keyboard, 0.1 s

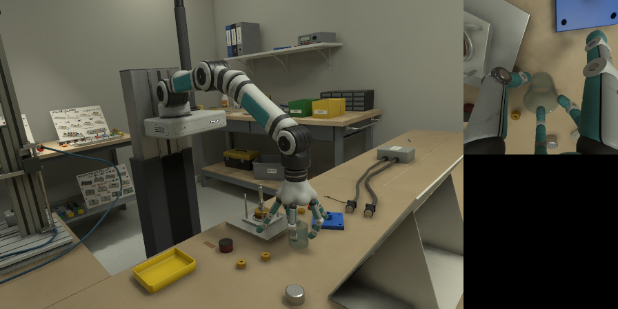R 147 419 751, 0 100 0, 23 0 -97, 63, tips 0 -39 146, 103 -33 138, 23 32 147, -23 32 146, -100 -33 140. Camera 465, -2 25 97, 100 8 0

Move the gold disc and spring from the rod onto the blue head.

> a2 r16 w2 index 3 -1 -3
